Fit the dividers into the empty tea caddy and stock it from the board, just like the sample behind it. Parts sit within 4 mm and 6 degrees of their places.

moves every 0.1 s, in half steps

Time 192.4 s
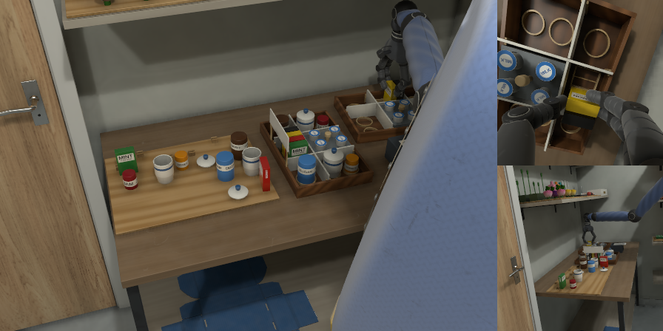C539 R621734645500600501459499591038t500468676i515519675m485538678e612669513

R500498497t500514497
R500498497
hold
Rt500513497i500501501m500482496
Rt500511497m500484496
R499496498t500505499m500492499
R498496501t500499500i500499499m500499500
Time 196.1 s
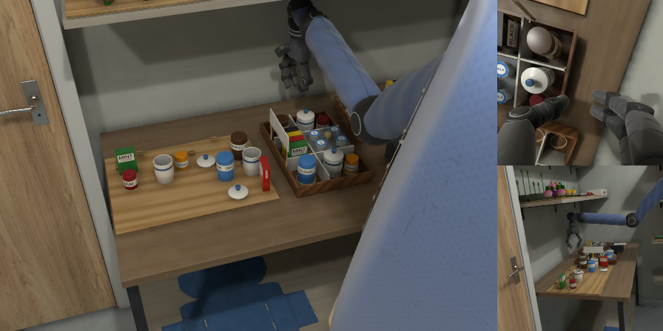C539 R536724629500600501453499588038t500469677i515530678m485530678e574674504

R400498452500498500500
R401498449
R404496446498498501500
R406498442498496501500
R409498440
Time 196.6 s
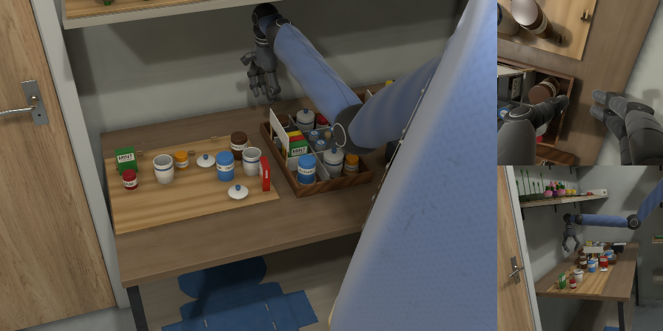C539 R510724617500600501452499588038t500469677i515530678m485530678e564676498

R409498437
R412496434500498500500
R412498432
R413498429498498501500
R416498426498496501500
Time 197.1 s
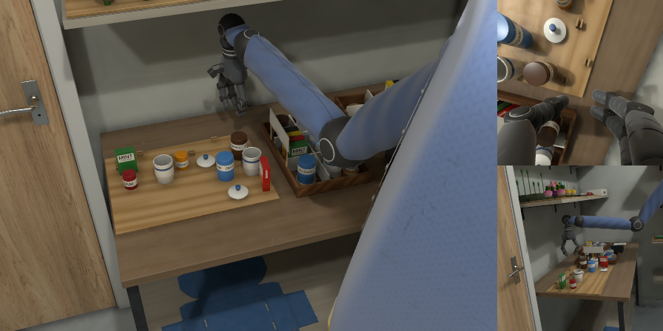C539 R486725600500600501450500587038t500469677i515530678m485530678e555679489

R417498425
R421500423
R421498423500498500500
R422498421
R423498423498498501500
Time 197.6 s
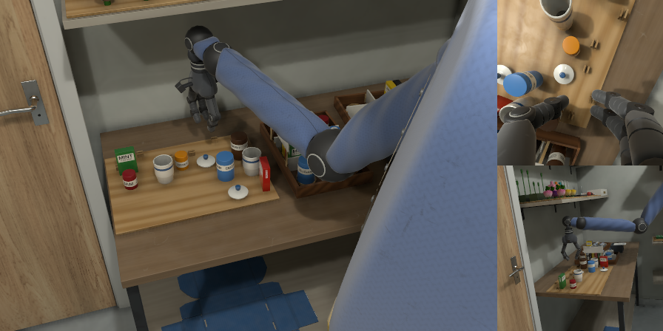C539 R465725580500600501448500586038t500469677i515530678m485530678e547682480

R431502427498498501500
R439504436
R450516447
R462530459
R475538469
